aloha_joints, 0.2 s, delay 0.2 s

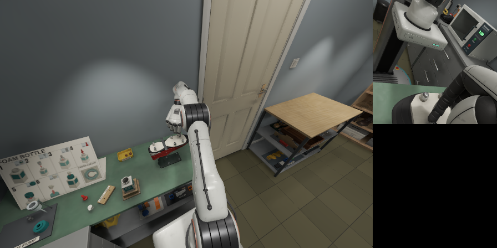R joints 18 51 56 -43 145 145, 598 -143 209, -6 3 -100, -76 65 7, 0, tips 10 52 174, 23 79 176, 9 64 89, -14 61 80, -31 60 72. Torso joints 559. Base. Camera 16 114 835, 67 -36 -65, -47 -88 0
[0.320, 0.889, 0.973, -0.752, 2.535, 2.537, 0.00, 0.010, 0.052, 0.174, 0.023, 0.079, 0.176, 0.009, 0.064, 0.089, -0.014, 0.061, 0.080, -0.031, 0.060, 0.072, 0.559, 0.000, 0.000, 0.000]

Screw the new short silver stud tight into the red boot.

[0.316, 0.890, 0.969, -0.739, 2.534, 2.540, 0.00, 0.010, 0.051, 0.174, 0.024, 0.080, 0.177, 0.009, 0.064, 0.089, -0.015, 0.061, 0.079, -0.030, 0.059, 0.072, 0.559, 0.000, 0.000, 0.000]
